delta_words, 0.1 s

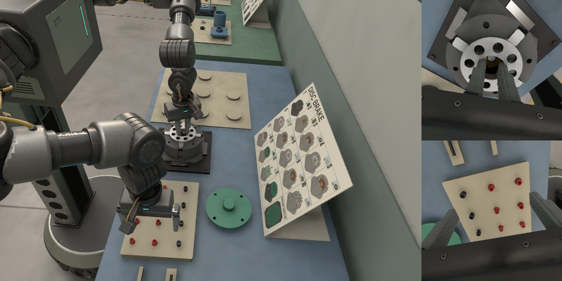R -105 654 366, 0 100 0, -100 0 4, 110. L -53 678 732, 0 100 0, -92 0 -39, 19. Base. Camera 769, 4 70 71, 100 -6 0

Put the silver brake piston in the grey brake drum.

R right 0 L down 2 tipaway 0 open 9 B500500500
